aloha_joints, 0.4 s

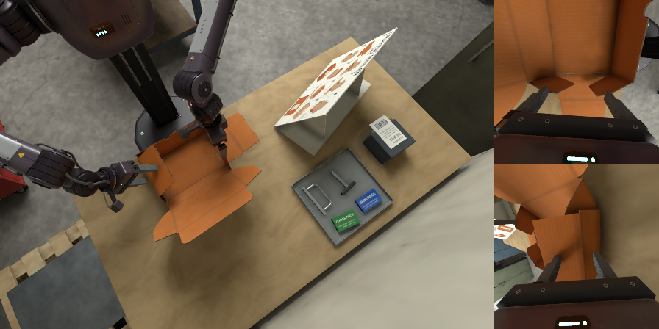R joints 96 53 -107 91 -53 31 136, 531 -160 976, 0 59 -80, 0 -80 -59, 63. L joints 111 16 -120 82 -69 23 59, 547 93 985, 0 1 -100, -100 10 0, 110. Torso joints 758. Base. Camera 905 -22 1786, -26 18 -95, 55 84 1
[1.929, 0.286, -2.100, 1.423, -1.205, 0.394, 1.022, 1.00, 1.671, 0.925, -1.861, 1.592, -0.919, 0.537, 2.366, 0.57, 0.758, 0.000, 0.000, 0.000]

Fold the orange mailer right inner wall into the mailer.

[1.925, 0.347, -2.089, 1.555, -1.163, 0.283, 1.075, 0.81, 1.671, 0.920, -1.864, 1.586, -0.923, 0.536, 2.363, 0.57, 0.757, 0.000, 0.000, 0.000]
